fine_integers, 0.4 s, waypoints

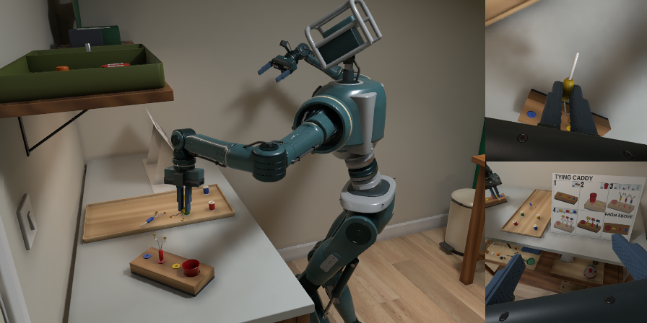R 447 -269 1235, 43 80 -42, 90 -40 16, 110. L 376 522 968, -2 18 -98, -98 -19 -1, 11. Base. Camera -316 1412 1536, 45 -82 -36, -88 -46 -4
44669,-26872,123484,-18747,-13529,-13340,11000,37642,52199,96823,-23251,19143,2007,1082,0,0,0

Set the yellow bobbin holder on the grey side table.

44639,-26856,123482,-18753,-13529,-13344,11000,30345,44137,92228,-24016,18258,2029,0,18,-14,-3
